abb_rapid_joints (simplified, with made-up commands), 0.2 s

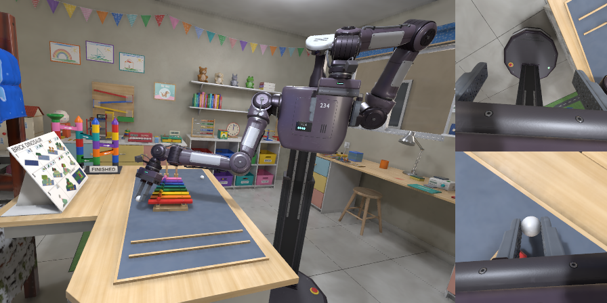R joints 28 6 82 85 -2 -82 -66, 372 -662 69, 48 -14 -87, -28 -96 0, 24. L joints 164 13 -124 110 -50 63 -172, 375 26 472, 0 0 -100, 0 -100 0, 110. Torso joints 781. Base. Camera 1135 -108 484, -95 -24 -20, -26 96 10
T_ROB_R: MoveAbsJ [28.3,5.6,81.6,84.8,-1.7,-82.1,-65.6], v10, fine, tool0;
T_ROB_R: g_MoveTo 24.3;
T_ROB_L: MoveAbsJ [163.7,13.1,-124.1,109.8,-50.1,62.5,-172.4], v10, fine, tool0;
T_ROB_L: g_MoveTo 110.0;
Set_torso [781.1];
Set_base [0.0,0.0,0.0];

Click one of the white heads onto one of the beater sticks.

T_ROB_R: MoveAbsJ [26.0,4.2,82.7,93.3,2.6,-83.9,-60.6], v300, fine, tool0;
T_ROB_R: g_MoveTo 0.0;
T_ROB_L: MoveAbsJ [163.7,13.0,-124.0,109.8,-50.1,62.5,-172.4], v10, fine, tool0;
Set_base [0.1,0.0,0.0];
